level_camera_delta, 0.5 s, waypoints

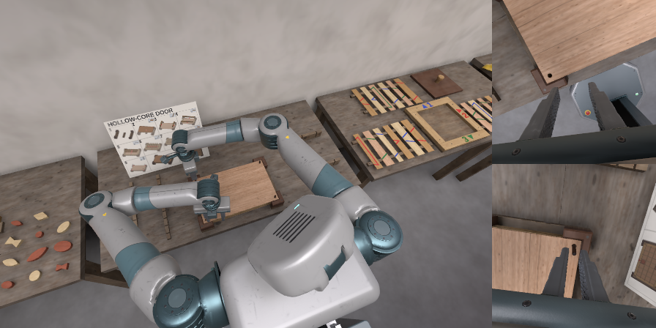R -224 965 525, 0 100 0, -33 0 94, 18. L -108 955 321, 0 100 0, 100 0 7, 49. Base. Camera 1904, 2 85 52, 100 -2 0

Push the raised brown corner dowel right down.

R501498500500500500482 L500500500500500500500 B500500500
